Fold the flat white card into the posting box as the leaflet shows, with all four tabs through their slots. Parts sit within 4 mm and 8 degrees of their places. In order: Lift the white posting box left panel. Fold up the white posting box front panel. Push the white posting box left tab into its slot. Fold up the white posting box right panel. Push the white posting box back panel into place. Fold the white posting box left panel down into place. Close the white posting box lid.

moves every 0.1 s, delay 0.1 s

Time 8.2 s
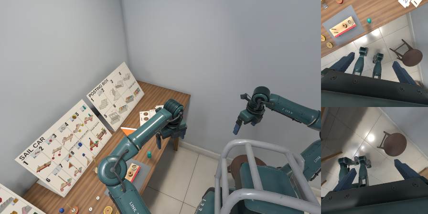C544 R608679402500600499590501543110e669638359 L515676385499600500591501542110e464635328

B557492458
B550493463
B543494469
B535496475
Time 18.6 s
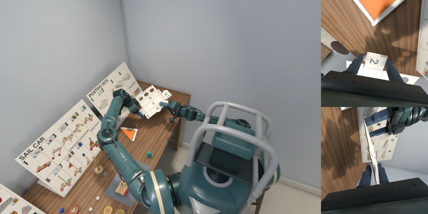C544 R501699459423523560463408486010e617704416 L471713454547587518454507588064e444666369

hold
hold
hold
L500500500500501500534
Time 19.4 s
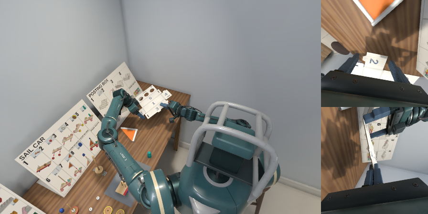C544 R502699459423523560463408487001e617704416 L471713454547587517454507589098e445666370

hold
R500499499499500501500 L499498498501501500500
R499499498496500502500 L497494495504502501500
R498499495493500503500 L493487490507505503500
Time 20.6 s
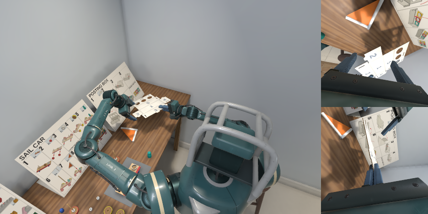C544 R499698451416528547481405523001e616706415 L463694440544583534489468594098e428659348

R497499490486499508500 L493477487511515501500
R496499489486499507500 L493478488510515500500
R496499489486499507500 L494478488510516500500
R497500489487499507500 L495479489510516499500
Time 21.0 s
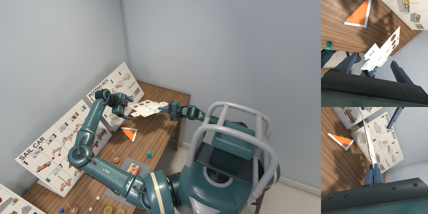C544 R498697446413528540490410542001e615709414 L460684434551578536510454588098e426660342

R497501490487499507500 L495480490509515499500
R497500492489499506500 L496484492507513498500
R498499494492499505500 L498488494505509498500
R499500496 L499494496502505499500
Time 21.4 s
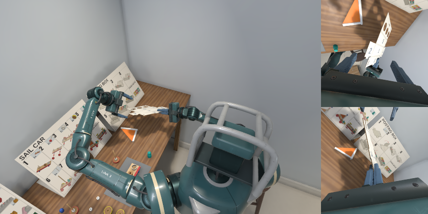C544 R497697443410527535497417556001e615711413 L458677431559573534524444579098e425661341

R500500498498500501500
R500500500 L500499500
L500500501500500500500
hold
L502504499502499499460
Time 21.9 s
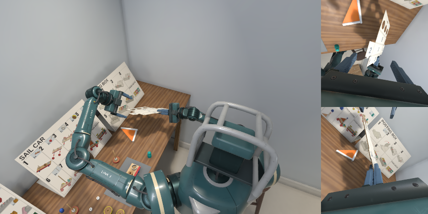C544 R497697442410526534498418557001e615712413 L458677430560573533525444579098e425661341

L504510498504498497460
L507518497507497495460e491511481
L511523498510496493460
L513523500512494491460
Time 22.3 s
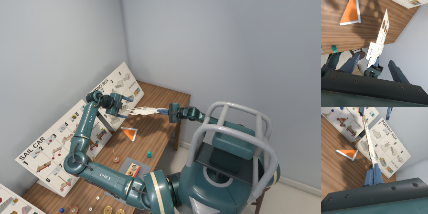C544 R497697442410526534498418557001e615712413 L461682430562567540520437575074e422665334

L514520504512494490460
L513516506512494490460
L512512508513494491460
L511509508511495493460
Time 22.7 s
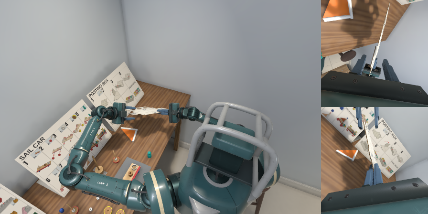C544 R497697442410526534498418557001e615712413 L466690432566550556504423564038e419673326

L509506507507497495466
L506504505503498497500
L503502503
hold
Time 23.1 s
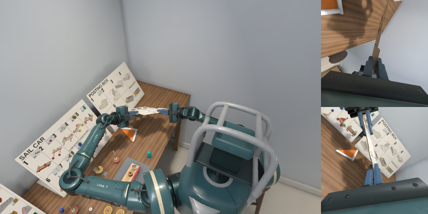C544 R497697442410527534498418557001e615712413 L469692434566540563496417556002e419675326

hold
hold
R502500500500499498500 L502501500500502503500
R505500500500498496500 L505502499499504506500
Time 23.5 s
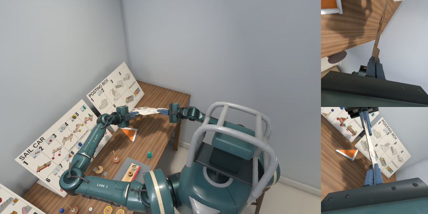C544 R497697442410528534496418557001e615711413 L470692434566541562498418557001e419675326

R509500500499497494500 L510504499498507510500
R512501500499497492500 L513506498497509514500
R513501499499497490500 L514507498496510517500
R513501499500497490500 L514507498496510518500
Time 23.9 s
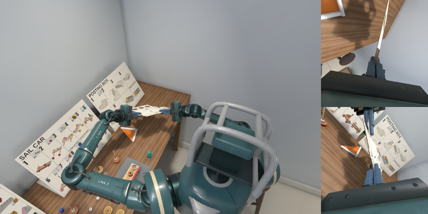C544 R502698442412537529485419557001e619705415 L474694434564555553520421559001e421672332

R513502499500498490500 L515507498497509518500
R513502499500498490500 L515508498497509518500e508484520
R513502499500499490500 L515508498497508518500e509483520
R513501499500499490500 L515508498497507519500e510481519
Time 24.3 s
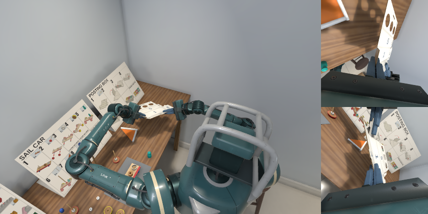C544 R507699442417549527472422556001e622699417 L480697433554573542546433558001e424666340

R513502499500500490500 L516508498497506519500e511483519
R513501499501500491500 L516508499497505519500
R512502500501501491500 L516509499497505519500
R512502499500501491500 L515509499497504519500
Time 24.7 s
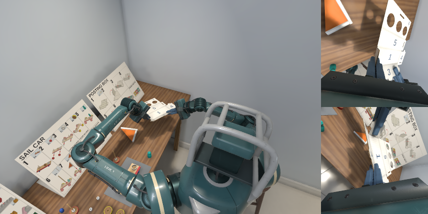C544 R513700441426561527459426554001e624695418 L487701432531589535568454557001e429659349

R512501499499502490500 L516508499497503519500
R512501499499502490500 L516508499497502519500
R512501500497503489500 L516509500497502519500
R510501500494504488500 L515509500497501517500
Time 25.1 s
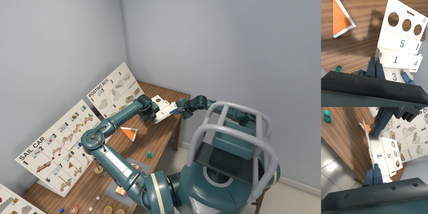C544 R518701440435571527450434556001e623690420 L492704432508595531578474557001e438652359

R506500501489504487500 L510506499498500512500
R502498502486504488500 L505503499499500506500
R499498503484504489500 L502501499
R498498503484504490500 L501501499500501500500
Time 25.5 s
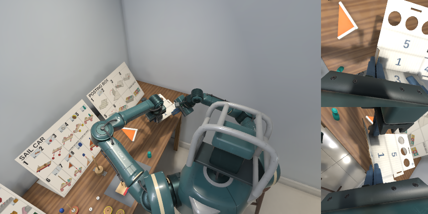C544 R520701441453587513441458570001e615683422 L495706432497596529580485558001e444649363

R498498503484504490500
R498498503484504490500
R498498503484504490500
R498499503486504490500
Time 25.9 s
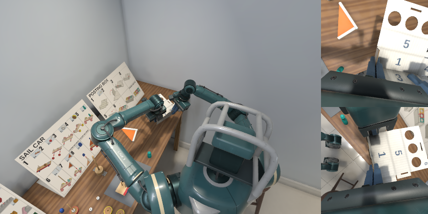C544 R519700442468595494440485578001e604678423 L495705432497595530580485558001e443649363

R498498502489503493500
R499499501493502496500
hold
R500499501499501500500
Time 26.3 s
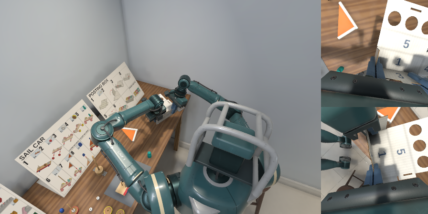C544 R519700442474596487440495580001e598676423 L495706432497596529580485558001e443649363

hold
hold
R500499500499501500515
hold
L500500500
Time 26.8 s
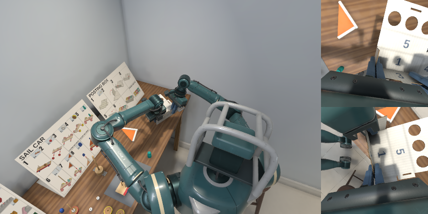C544 R519700442474596486441496580016e597676423 L495706432497596529580485557001e443649363

hold
R501500501500500501500
R507499505499501506500e516502501 L499499503500502499500
R515496510497502510500 L498500505500504498500
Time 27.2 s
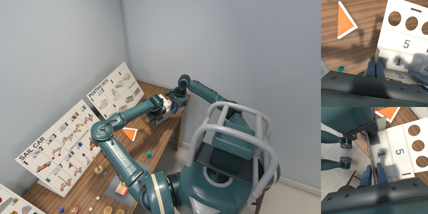C544 R520699443469594485442494581016e600676423 L495706433498596529581484556001e443649363

R524493515494505512500 L496502508500506497500
R528490517492507511500 L495505509501508495500
R531489519491508511500 L495506510501509494500
R531490519491509511500 L495507510501510494500
